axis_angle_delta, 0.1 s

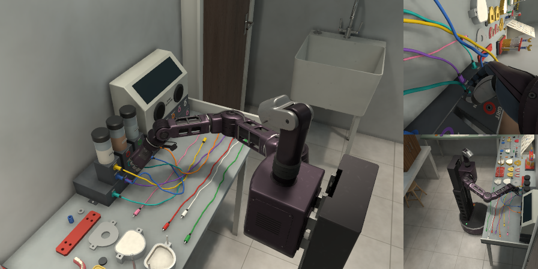R 626 -58 102, 60 -15 -78, -10 96 -25, 11, tips 12 23 105, 13 56 106, 5 36 59, -8 33 54, -18 33 48. Base. Camera -82 630 1012, 41 -67 -62, -85 -52 0

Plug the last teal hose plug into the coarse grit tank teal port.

position: 0.0 -0.1 0.0; gripper: 0.3; thumb: 0.0 0.5 0.0; index: 0.0 -0.6 0.0; middle: 0.0 0.0 0.2; ring: 0.0 0.1 0.1; little: 0.0 0.0 0.1
base: 0.0 0.0 0.0
